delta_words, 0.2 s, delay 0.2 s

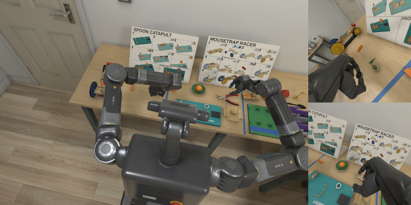R 425 815 633, -40 91 8, 19 0 98, 19, tips 15 23 124, 15 71 126, 6 43 74, -10 41 66, -22 40 59. L 35 958 700, 0 100 0, 90 0 -44, 8, tips 18 -30 107, 18 -62 109, 7 -44 63, -10 -41 57, -22 -41 52. Base. Camera 1023, 2 83 56, 100 -2 0

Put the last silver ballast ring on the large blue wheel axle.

R right 0 close 1t500500500i500500500m500500499r500500500l500500499 L left 20 up 21 away 1 cw 6 close 8t500495497i501509496m500499499r500499499l500500500 B500500500
